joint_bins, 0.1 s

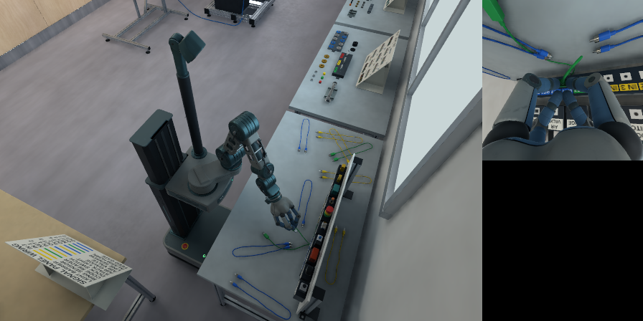R joints -52 71 12 146 2 -24 -43, 555 -13 109, 68 -26 -69, 71 49 51, 11, tips 0 -19 157, 21 0 157, 0 11 153, -12 0 153. Torso joints 580. Base. Camera 589 -611 1385, -27 53 -81, 90 44 -1

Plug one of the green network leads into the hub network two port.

133 141 135 129 100 123 92 0 128 128 128 128 128 128 128 128 128 128 128 128 129 128 128 128
